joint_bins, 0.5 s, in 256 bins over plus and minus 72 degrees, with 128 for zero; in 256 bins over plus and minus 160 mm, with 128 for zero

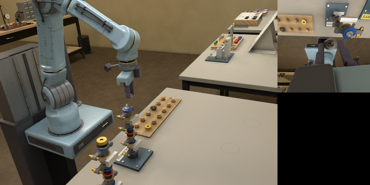R joints 14 6 20 118 -20 66 -25, 430 30 262, 0 0 -100, 24 -97 0, 33. Torso joints 541. Base. Camera 911 -698 666, -47 77 -43, 87 49 -9

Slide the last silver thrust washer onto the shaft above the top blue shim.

134 131 122 125 127 128 123 88 128 128 128 128
